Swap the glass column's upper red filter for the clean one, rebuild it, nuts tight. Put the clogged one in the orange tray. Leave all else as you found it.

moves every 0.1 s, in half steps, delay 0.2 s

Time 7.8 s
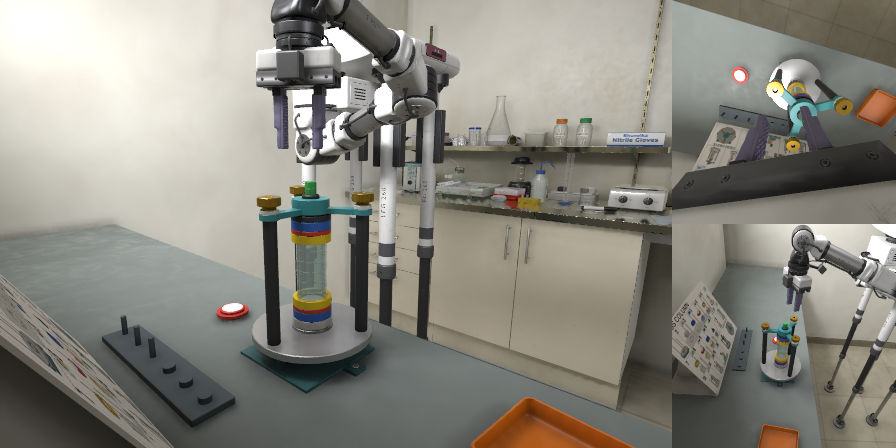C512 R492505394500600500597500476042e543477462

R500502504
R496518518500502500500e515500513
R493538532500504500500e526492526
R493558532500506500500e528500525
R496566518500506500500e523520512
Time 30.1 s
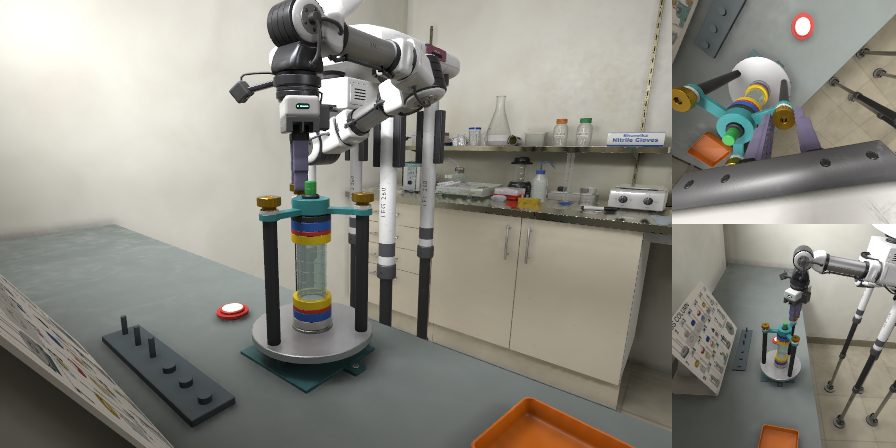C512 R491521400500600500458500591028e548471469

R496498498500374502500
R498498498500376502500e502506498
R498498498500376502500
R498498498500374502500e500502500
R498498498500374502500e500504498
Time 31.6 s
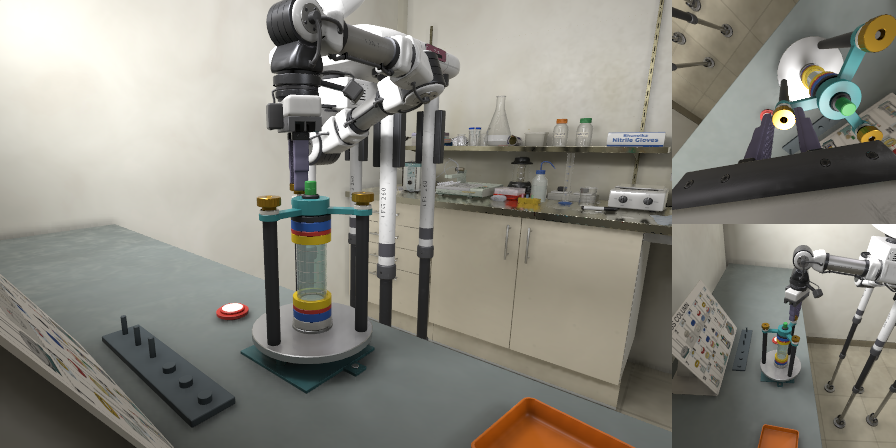C512 R490521400500600501531500405028e547469469

R498500500498502500510
R498500500498510500508
R500498500500552500500
R500498500500596500500
R500500500500620500500
R500502498500624500500
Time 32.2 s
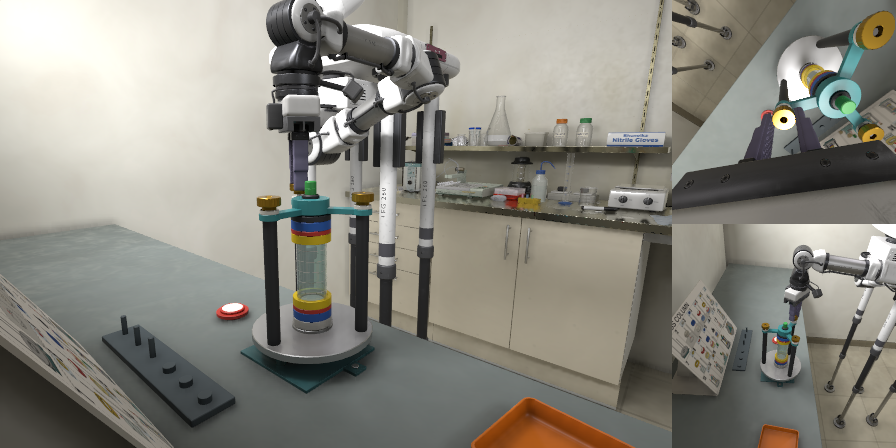C512 R490520400500600500508500400037e548471468

R500500500500624500500
R500500500498624500500
R500500500498624500500
R502500500500624500500
R500500500500626500500e500510496
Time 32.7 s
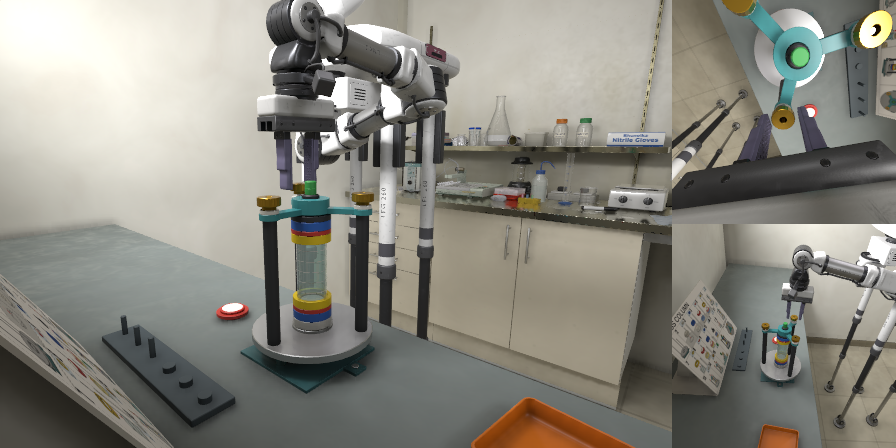C512 R490520400500600500415500448036e549478466

R500500500500626500500e500500500
R500500500500624500500
R500500500500624500500e500502500
R500502500500624500500e500496502
R500500500498624500500
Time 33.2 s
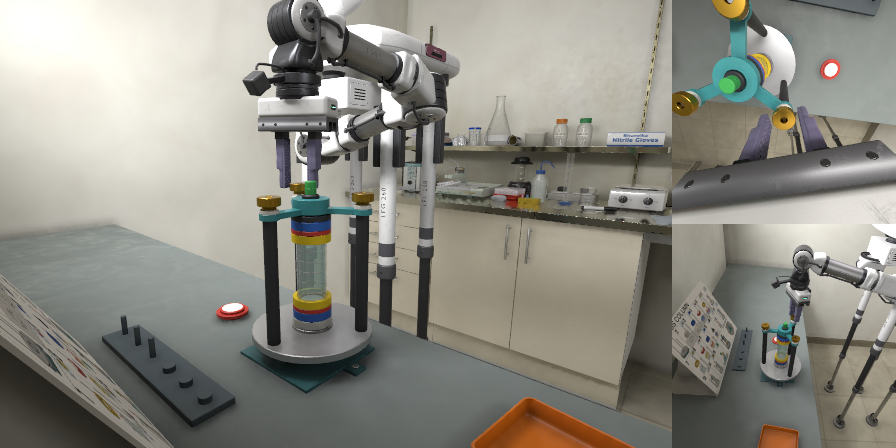C512 R490520400500600500416500554036e549480465

R500500500498624500500e502504500
R500500500500624500500e500494502
R500500500500624500500
R500500500500624500500e500506498
R500500500500626500500e500492502
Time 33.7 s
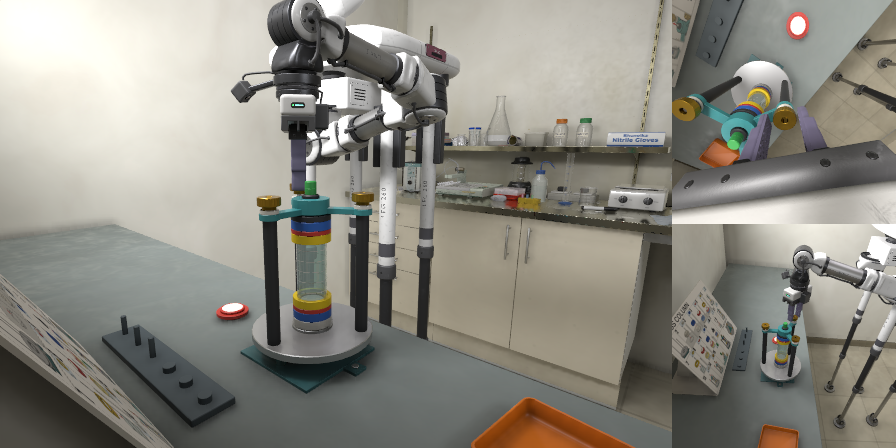C512 R490520400500600500511500599036e549480465

R500498500498626500500
R500500500498624500500e500506498
R500502500500624498500e498498500
R500500500500624498500e498496500
R500498500500616500483
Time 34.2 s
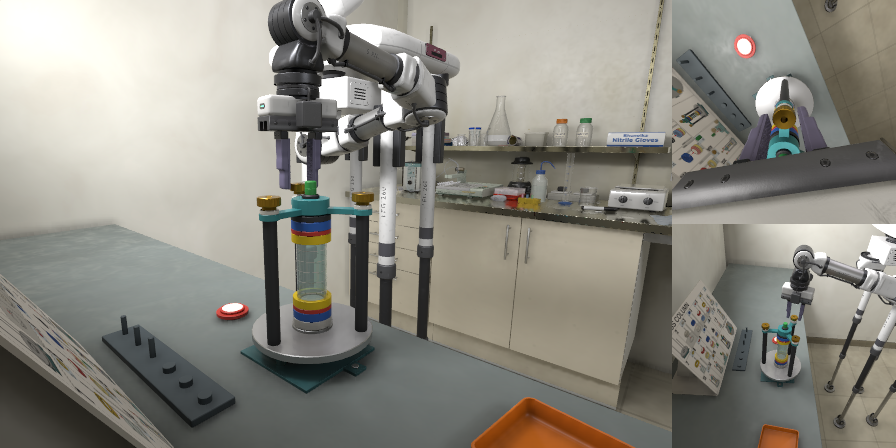C512 R490521400500600500594500534036e549480465

R500500500500576500500
hold
hold
hold
hold
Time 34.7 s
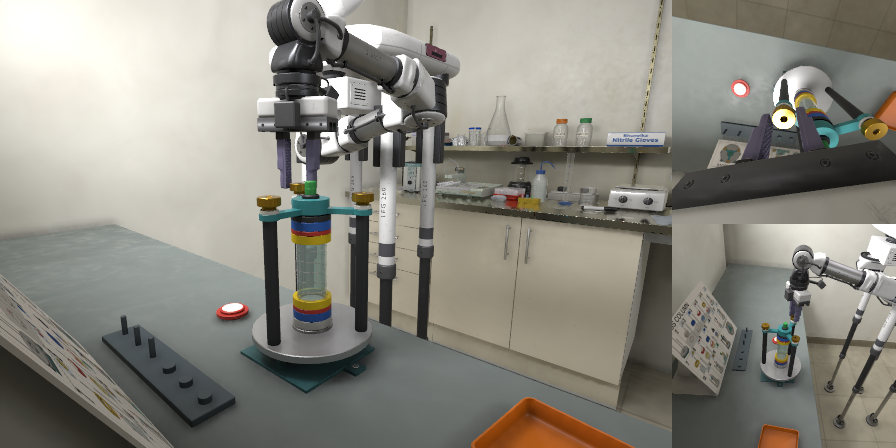C512 R490520400500600500595500468027e549482465

R500500500500492500492
R500500500500450500500
R500500500500404500500
R500500502500380500500
R498500502500376500500
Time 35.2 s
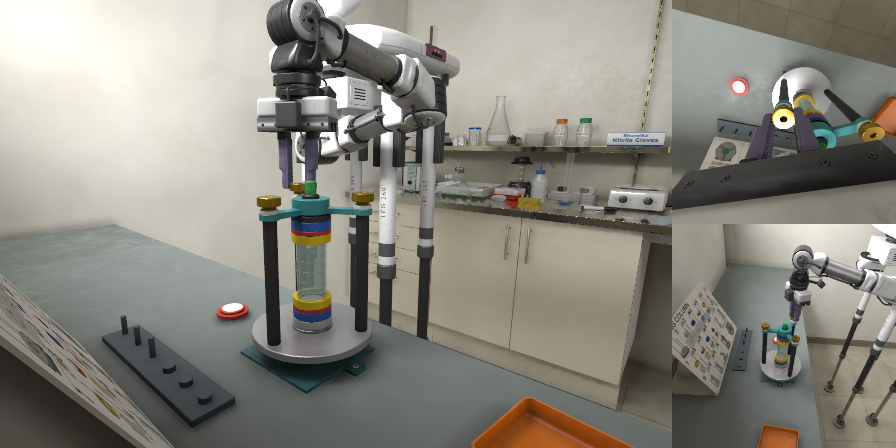C512 R490520400500600500600500491026e549480465

R498500502500376500500e497468512
R498500500500376502500
R498500500500376502500
R496500500500376500500
R496500500500376502500e498488504
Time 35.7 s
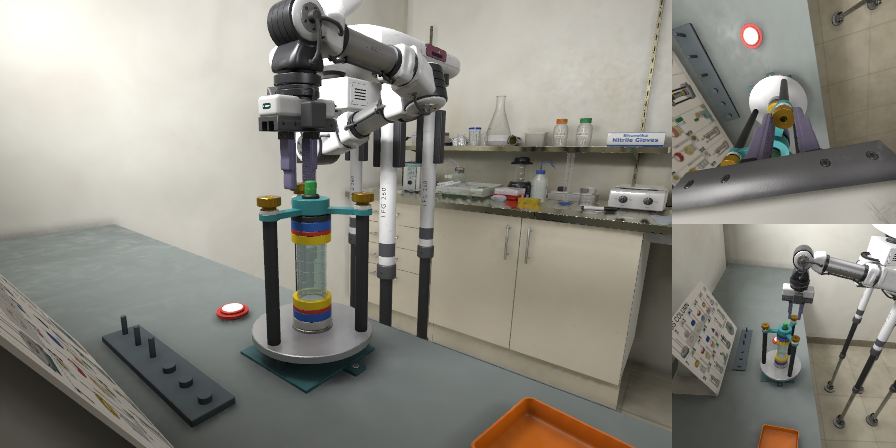C512 R491520400500600500553500585026e548473468

R496500500500374502500
R496500500500374502500e502506498
R496500498500376502500e502506498
R496500498500376502500e500504498
R496500498500374502500e500504498
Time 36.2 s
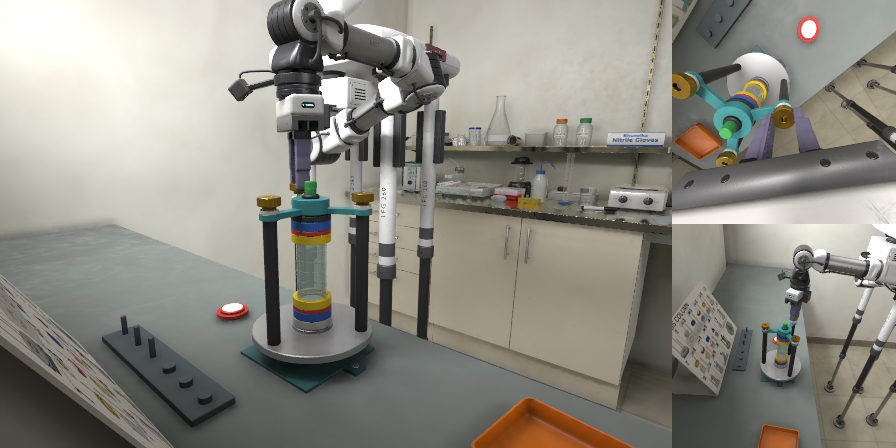C512 R491520400501600500446500584026e548471469

R496500498500374502500
R496500498500376502500e500504498
R498500496500376502500e500502498
R498500496500374502500e502506498
R498500496500374500500e500502500
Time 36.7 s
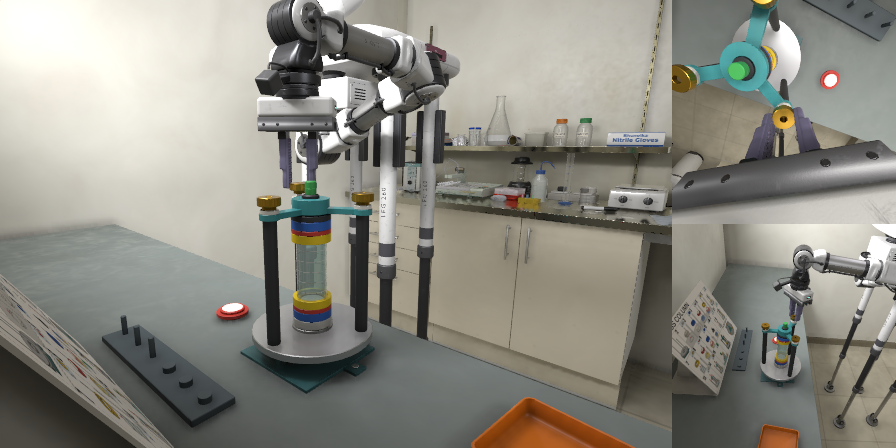C512 R490520400500600501401500489026e548470469

R498500496500376500500e500502500
R500498498500376500500e502504500
R500496498498374500500
R500496498500374500500e500498502
R500494500500384500500e500500500
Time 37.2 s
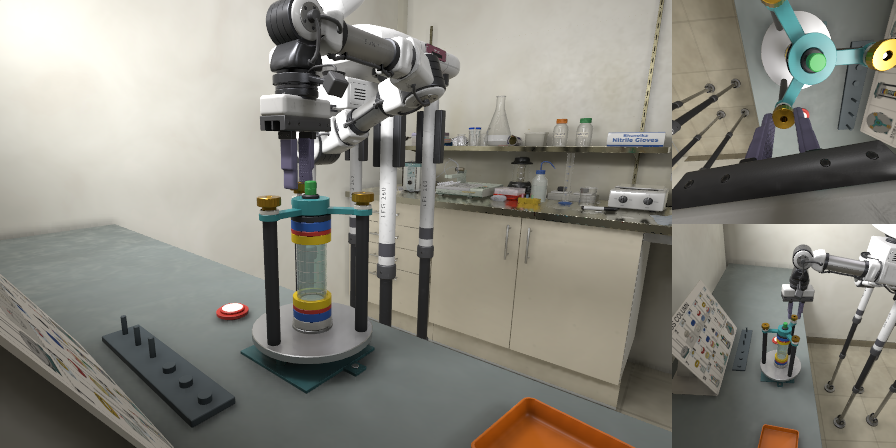C512 R490520400500600501466501406026e548470469

R500498500500424500500
hold
hold
hold
R500482500500510500500
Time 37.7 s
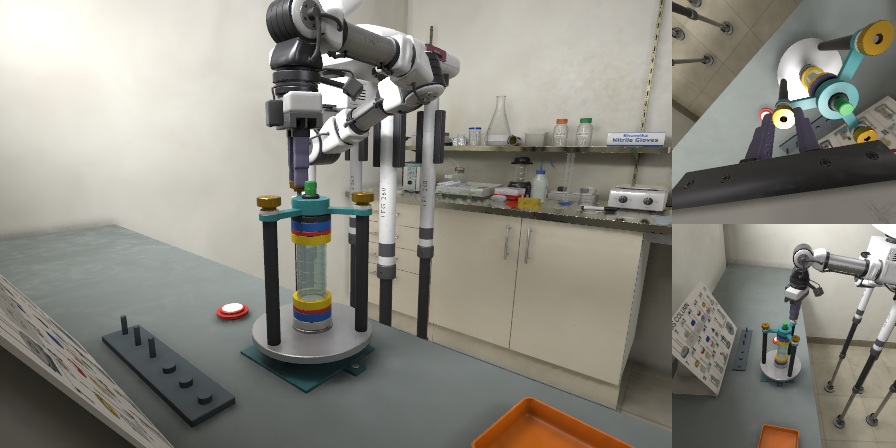C512 R490519400500600500533500405026e547469469

R496462500500524500500
R476452502500548500500
R451458504500570500500
R417474505500582500500
R395492507500584500500
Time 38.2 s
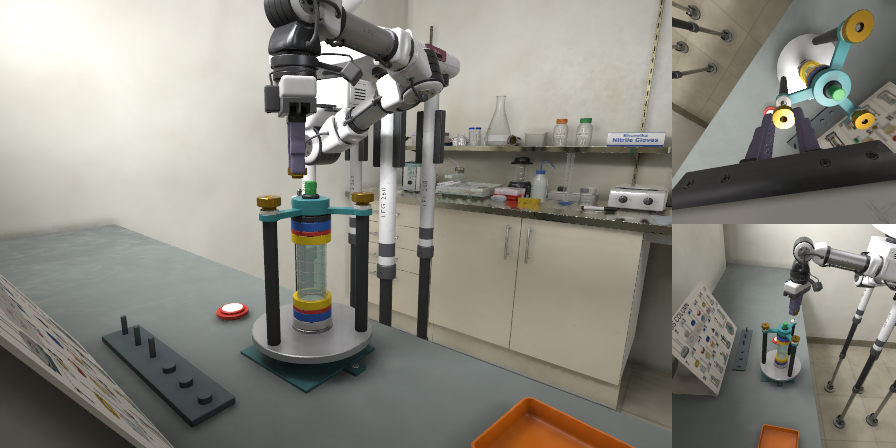C512 R487512400500600500509500400026e544468467

R389506508500584500500
R395518507498584500500e442528449
R405536506498584502500
R413556505500584502500
R425578504500584500500
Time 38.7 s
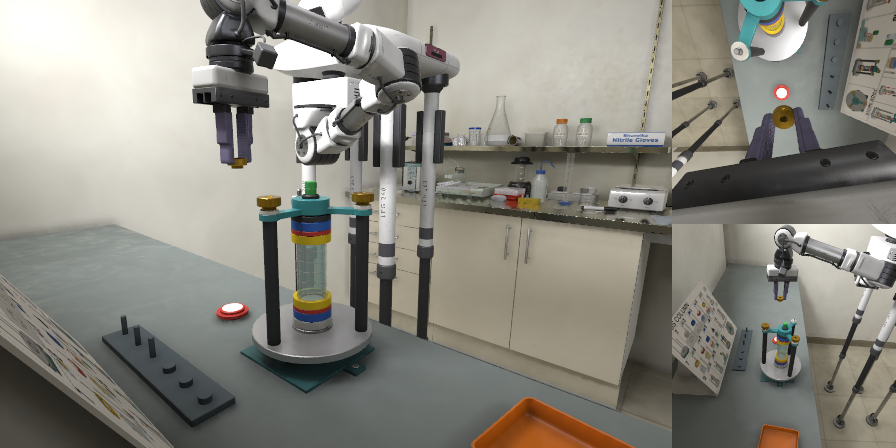C512 R461512402500600500438500422026e530473454

R435596504500584500500
R451610504500584500500
R462616503500582502500
R474620502498582502500
R480622500498584500500
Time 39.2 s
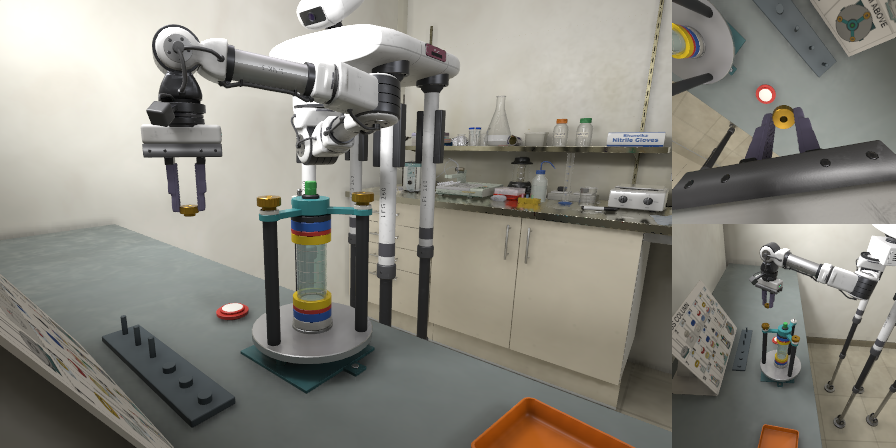C512 R444536403501600501401501486026e522488446

R488620499500584500500
R492616499500582500500
R496598500500570502500
R498578502498552502500
R500550500498530500500
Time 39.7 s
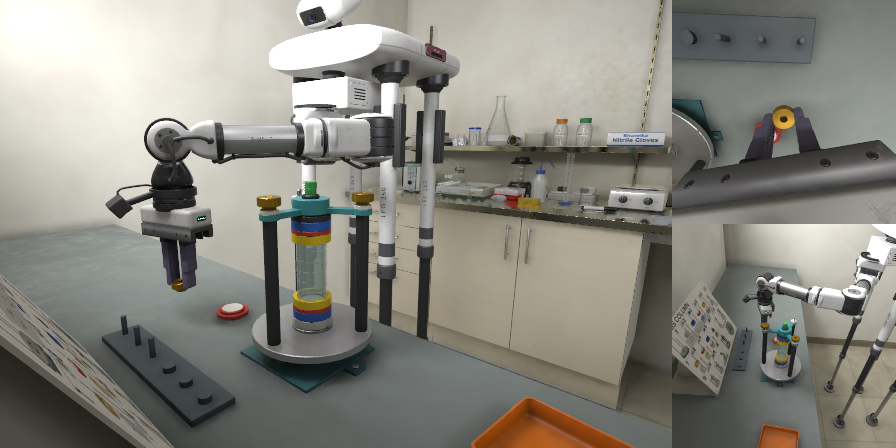C512 R440567403500600501418500557026e520504444

R502532500
hold
R500504500
R500502500
hold
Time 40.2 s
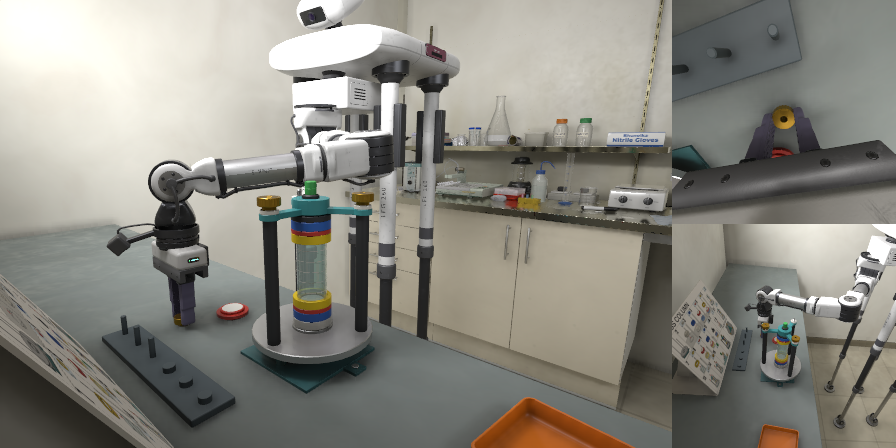C512 R440577403500600500430500571026e520508444

R500502500500500500516
hold
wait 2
R500496500
R500478500500508500500
R500456500500518500500
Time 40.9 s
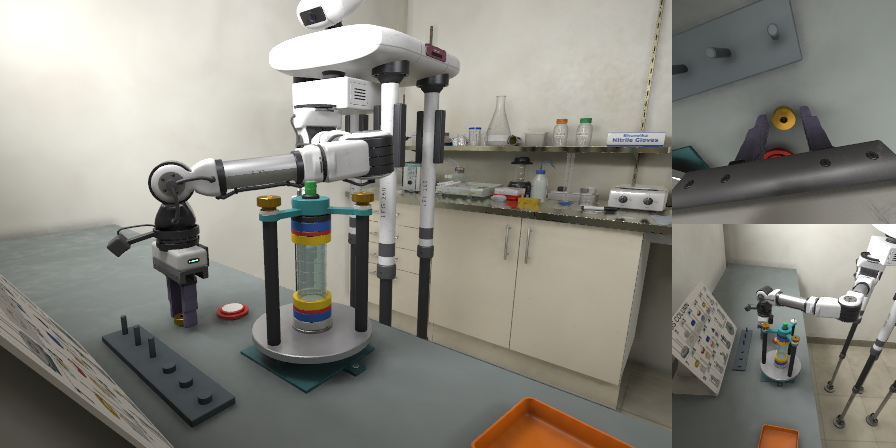C512 R440577403500600500430500571042e520508444

R502426498500538500500
R504402498500558500500
R506386497500568500500e506452505
R508382495500570500500
R515380489500568500500
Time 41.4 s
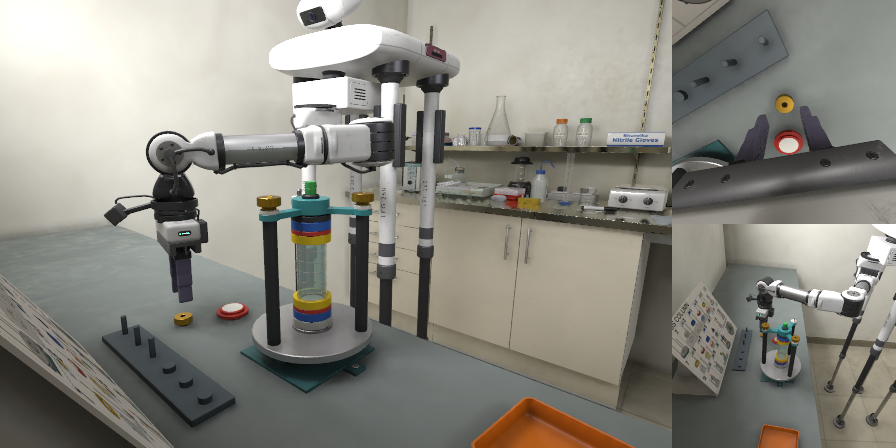C512 R441560403500600500456500590042e521498444

R521380484500568500500
R530384479500568500500
R536392473500570498500e499442512
R547404464500570498500e503440516
R556418455500570500500e503454514
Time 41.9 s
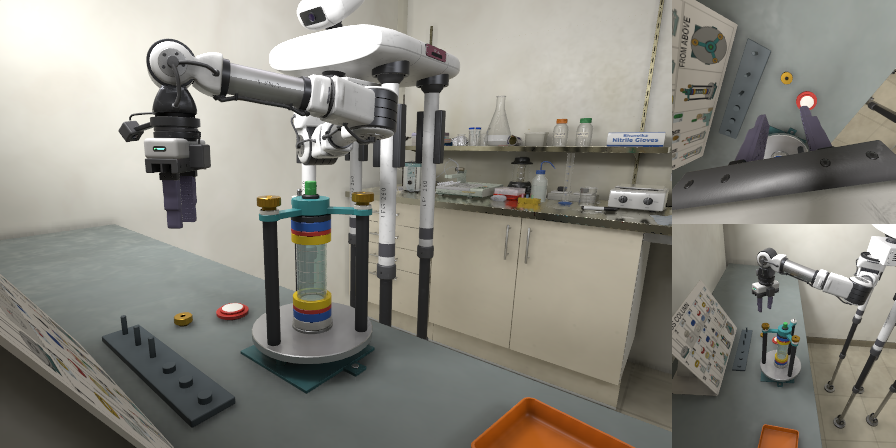C512 R446529399499600500516500599042e521484446

R567442448500568500500
R573462442500568500500
R582480437498570500500
R590494432498570500500
R590502430498570498500
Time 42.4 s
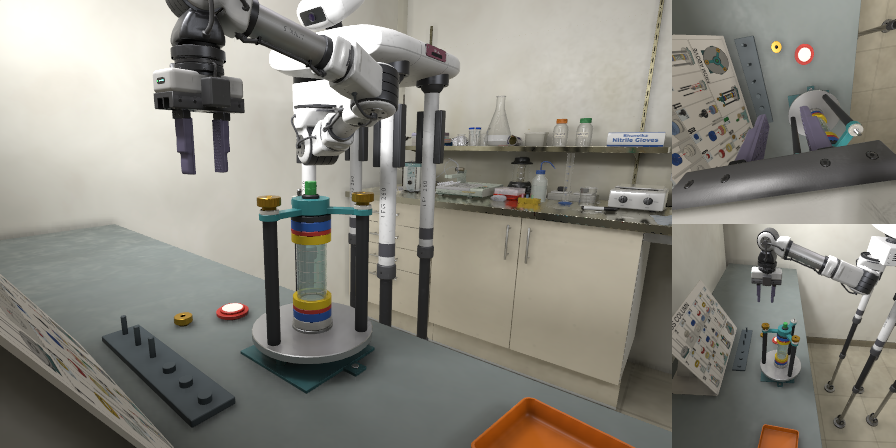C512 R462512386499600500570500572042e522479449

R584508433500570498500
R562526451500570500500
R539544469498564500500
R517548483498544500500
R505538494498522498500
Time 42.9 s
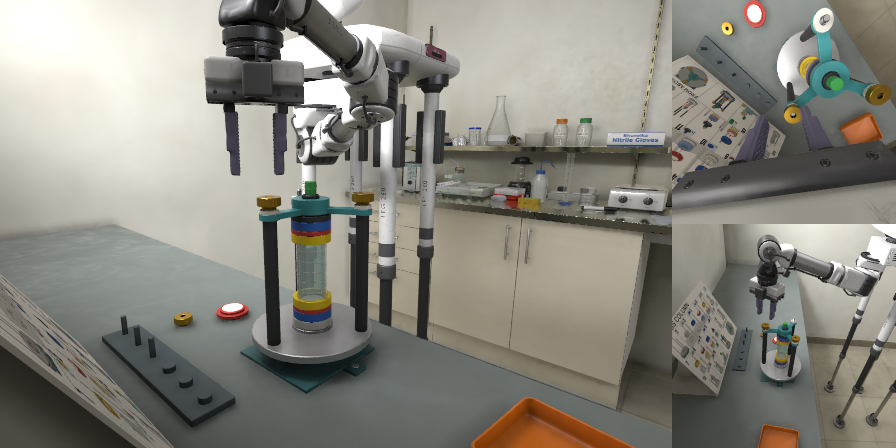C512 R483515371499600501598501517042e522482447

R500522500
R500506500500502500500
hold
hold
R500500500500514500500
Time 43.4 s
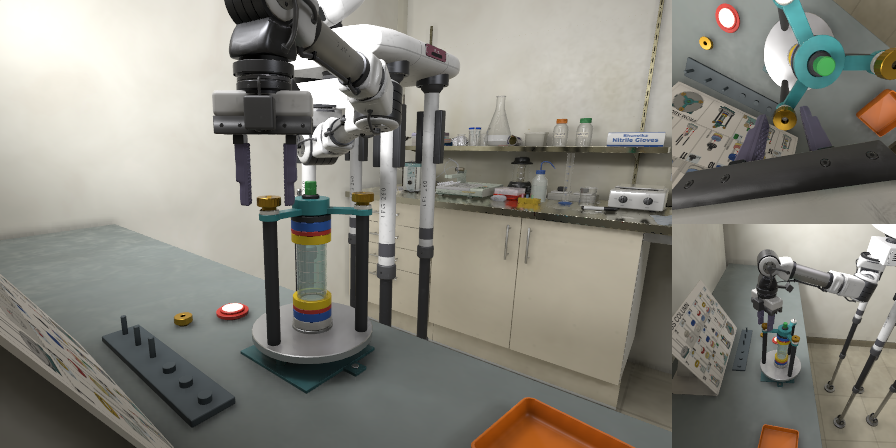C512 R484522369500600500600500502042e523485447

R502498500498526500460
R502498500498522500460
R500500500500508500460
hold
R500500500500500500462
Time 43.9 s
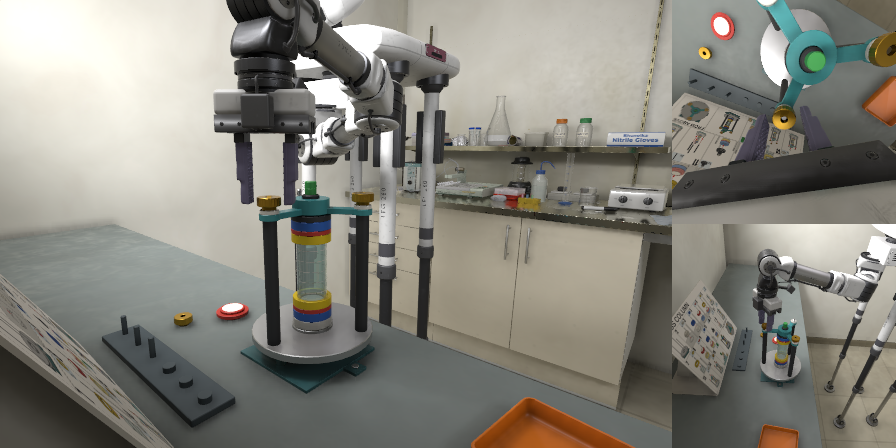C512 R484521369500600500599500489042e524485447

hold
R500500500
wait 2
R500500500500450500500
R500500500502400500500
R500500500502376500500
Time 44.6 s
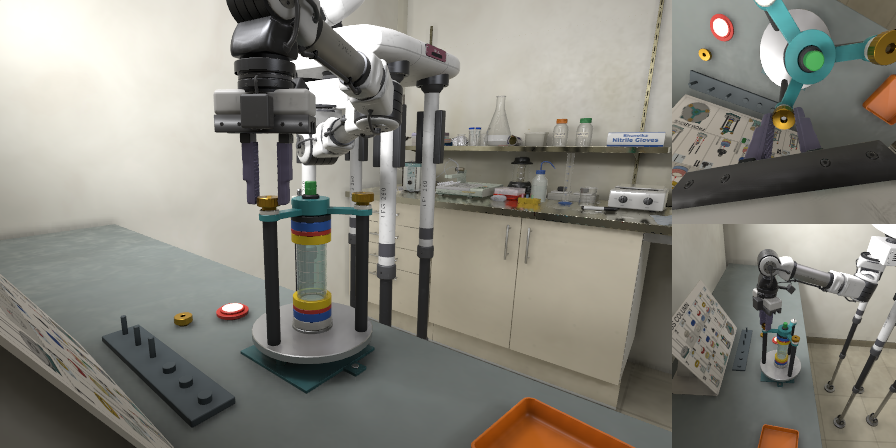C512 R484522369500600500600500501028e524485447

R498500500502376500500
R498500500502376500500
R498500500502376500500
R498500500502374500500
R498500500502374500500
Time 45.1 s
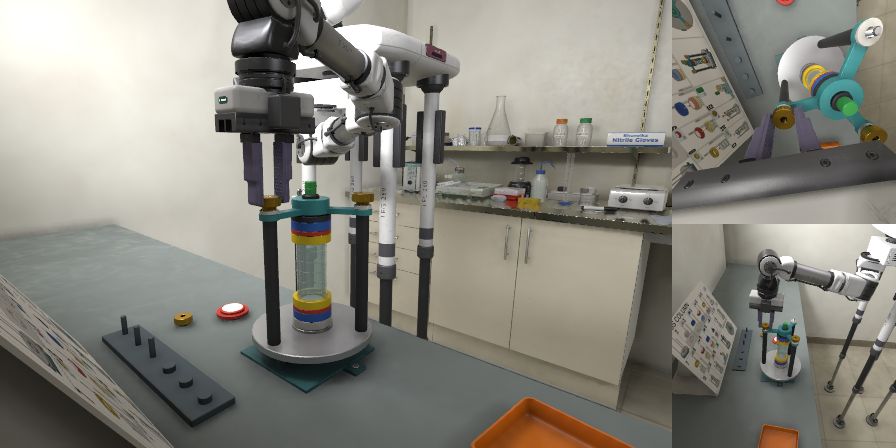C512 R484521369500600500554500584028e524483448

R498500500502376500500
R498500498502376500500
R498500498502374500500
R496500498502374502500
R496500498500376502500
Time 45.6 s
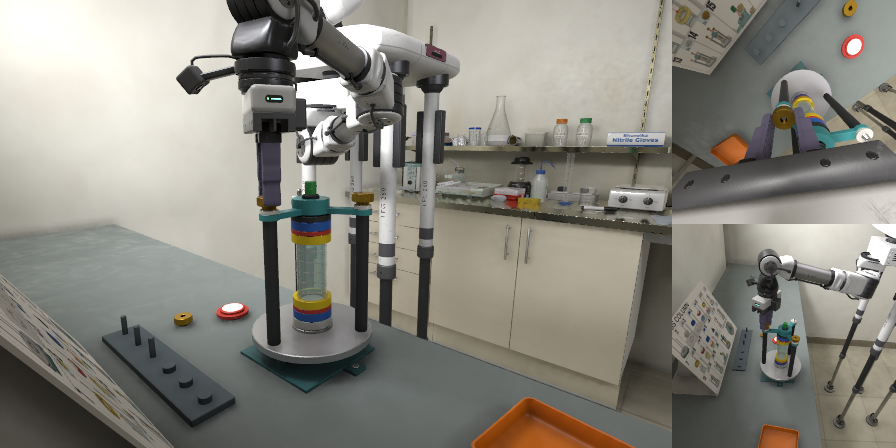C512 R485521369501600500447500585028e524482448

R498500498500376502500
R498500498500374502500
R498500498500374502500e500500498
R498500498500376502500
R498500498500376502500
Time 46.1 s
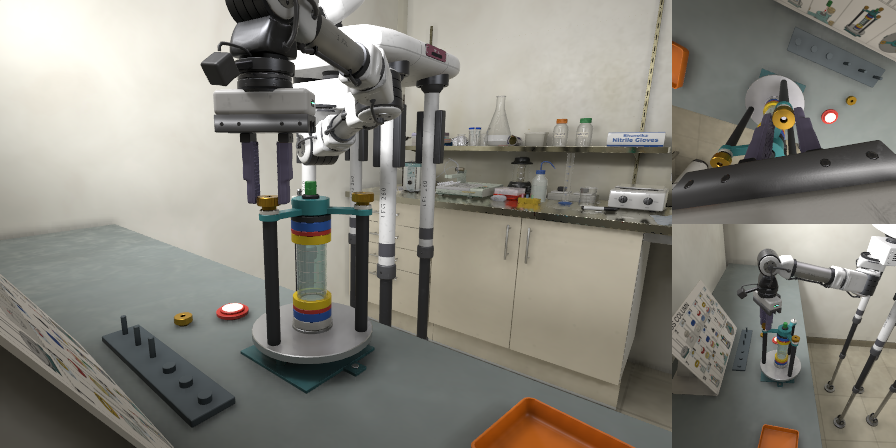C512 R484521370501600500401501490027e524480449

R498500498500374500500
R498500498500374500500
R498500498500374500500
R500500498502376500500
R500500498502376502500
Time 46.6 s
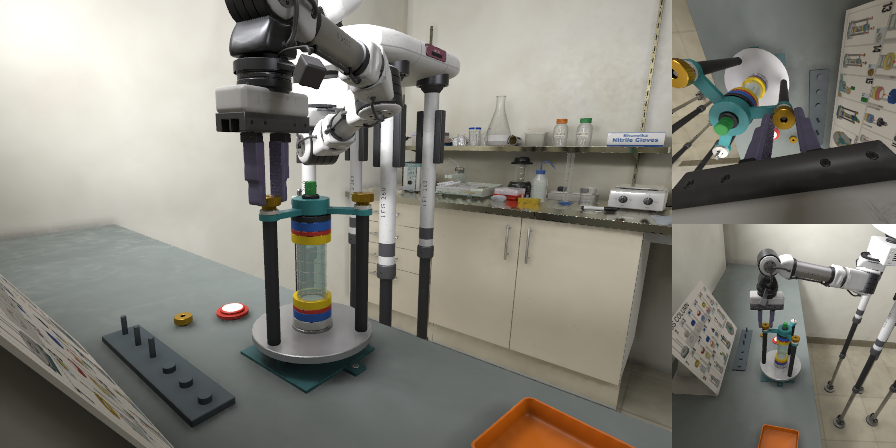C512 R484521369500600500466500406027e523478449

R500500498502382500500
R498500498502424500500
R498500500500470500500
hold
hold
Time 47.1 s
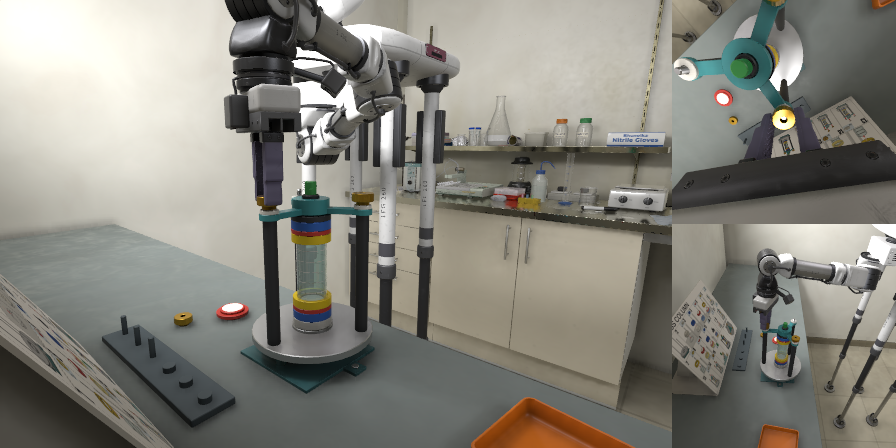C512 R484521369501600500551500414027e523476450

R500500500500502500510
R500500500500510500509
R500500500500550500500
R500500500500596500500
R500500498500620502500
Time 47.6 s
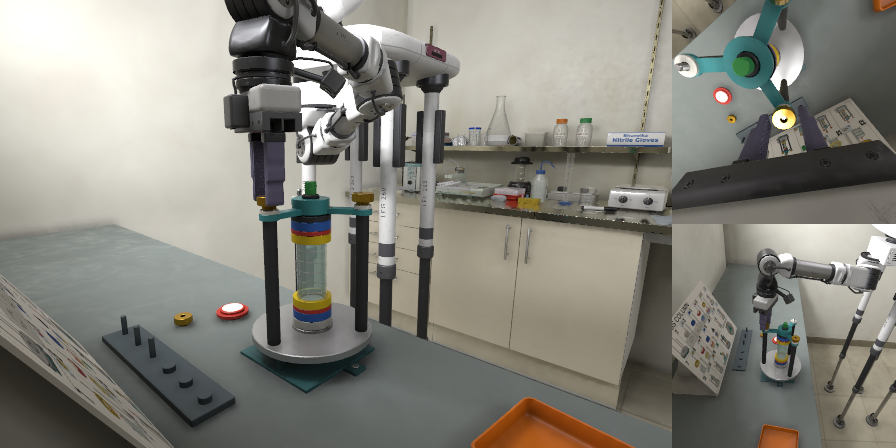C512 R484521369500600500539500408037e523476450

R500500498500624502500
R500500500498624500500
R500500500498624500500
R502500500498624500500
R500500500498624500500
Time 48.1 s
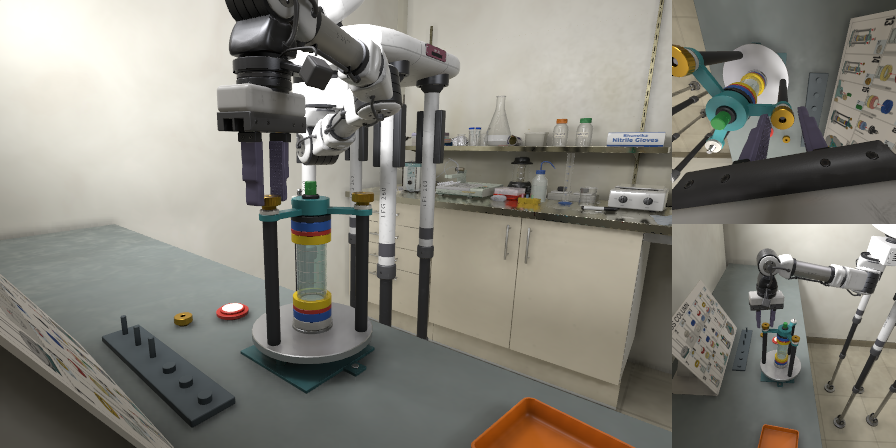C512 R484521369500600500437500423036e523479449

R500500500498624500500
R500500500500624500500
R500500500500624500500
R500500500500624500500
R500500500498624500500
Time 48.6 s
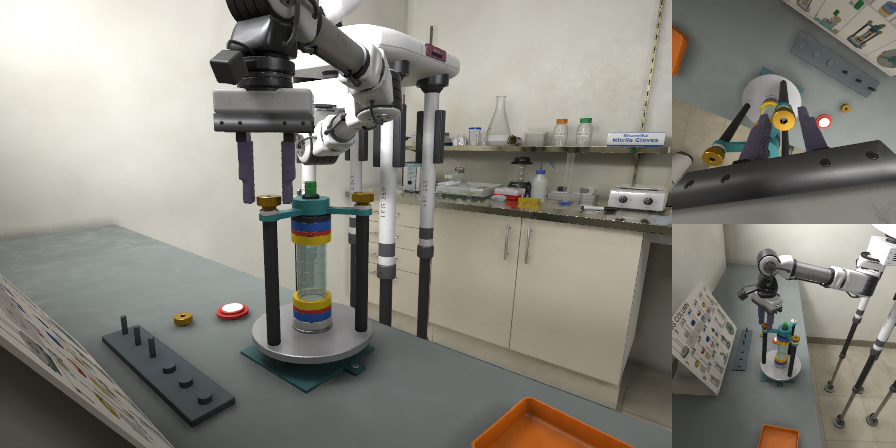C512 R484521369500600500403500522036e523481448

R500500500498624500500
R500500500500624500500
R500500500500624500500
R500500500498624500500
R502500500498624500500
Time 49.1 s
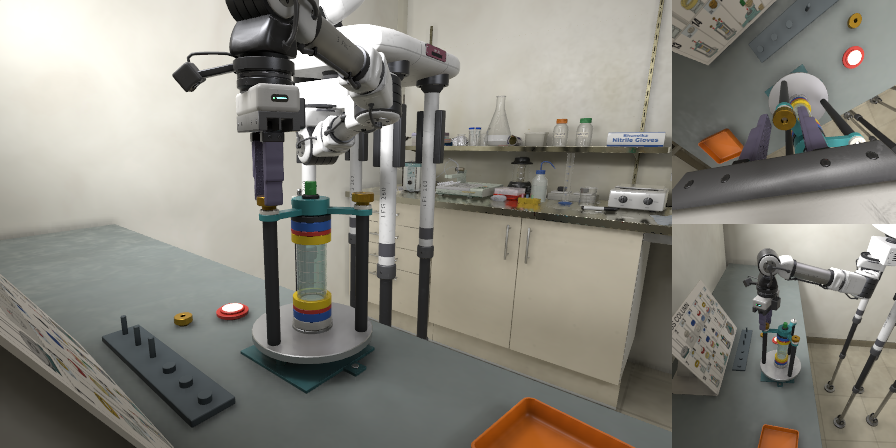C512 R484521369500600500477500597036e523482448

R500500500500624500500
R500500500500626500500
R500500500500626500500
R500500500498624500500
R500500500498624500500
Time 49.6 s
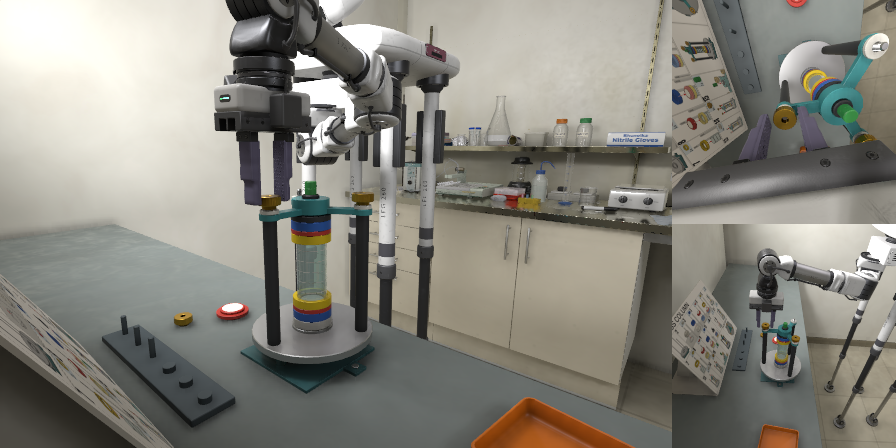C512 R484521369500600500577500563036e523484448

R500500500500616500483
R500500500500574500500
R500500500500530500500
hold
R500500500500492500500
